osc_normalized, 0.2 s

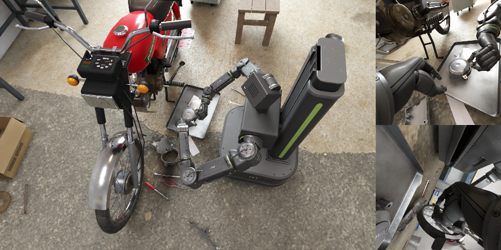R 418 -136 121, 68 64 -36, -67 74 5, 0, tips 15 31 90, 16 44 92, 6 37 57, -9 35 50, -18 34 46. L 472 -35 189, -15 -25 -96, -69 72 -8, 9, tips 12 -24 105, 13 -54 105, 5 -37 62, -8 -34 56, -18 -33 50. Base. Camera 175 650 1551, 18 -44 -88, -97 -24 -7

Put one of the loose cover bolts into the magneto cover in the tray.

[0.031, 0.078, 0.043, 0.112, -0.163, 0.044, 0.99, 0.000, 0.000, 0.000, 0.000, 0.000, 0.000, 0.000, 0.000, 0.000, 0.000, 0.000, 0.000, 0.000, 0.000, 0.000, -0.083, -0.142, -0.021, -0.020, 0.023, 0.023, 0.78, 0.000, 0.000, 0.000, 0.000, 0.000, 0.000, 0.000, 0.000, 0.000, 0.000, 0.000, 0.000, 0.000, 0.000, 0.000, 0.000, 0.000, 0.000]
